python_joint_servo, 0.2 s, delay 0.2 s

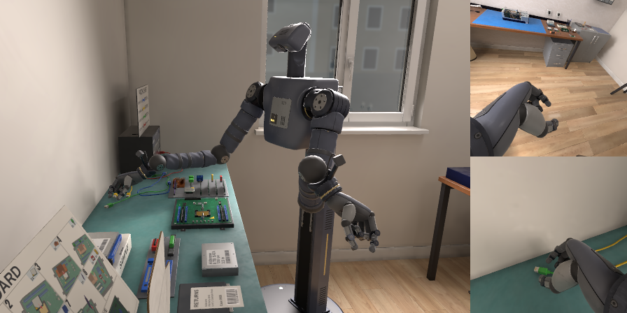R joints 26 16 -10 70 -2 -38 86, 722 -302 42, 62 41 -67, 56 -83 0, 16, tips 15 25 125, 15 69 126, 6 44 75, -10 40 67, -21 39 60. L joints 19 10 43 108 -49 -99 114, 339 647 170, 37 62 -70, 92 -34 19, 17, tips 15 -24 124, 15 -69 125, 6 -43 74, -9 -40 65, -22 -39 59. Torso joints 789. Base. Camera 980 1168 577, -48 -84 -25, -87 49 1
right.servo_j([0.446, 0.286, -0.178, 1.221, -0.029, -0.672, 1.508])
right.gripper.move(0.016)
right.move_thumb(0.015, 0.025, 0.125)
right.move_index(0.015, 0.069, 0.126)
right.move_middle(0.006, 0.044, 0.075)
right.move_ring(-0.010, 0.040, 0.067)
right.move_little(-0.021, 0.039, 0.060)
left.servo_j([0.329, 0.169, 0.742, 1.890, -0.861, -1.724, 1.986])
left.gripper.move(0.017)
left.move_thumb(0.015, -0.024, 0.124)
left.move_index(0.015, -0.069, 0.125)
left.move_middle(0.006, -0.043, 0.074)
left.move_ring(-0.009, -0.040, 0.065)
left.move_little(-0.022, -0.039, 0.059)
torso.move(0.789)
base.move(0.000, 0.000, 0.000)

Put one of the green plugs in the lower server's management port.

right.servo_j([0.494, 0.258, -0.184, 1.081, -0.045, -0.578, 1.502])
right.move_middle(0.006, 0.043, 0.075)
right.move_ring(-0.011, 0.040, 0.066)
left.move_index(0.015, -0.070, 0.126)
left.move_little(-0.021, -0.039, 0.059)
base.move(0.000, 0.000, 0.001)
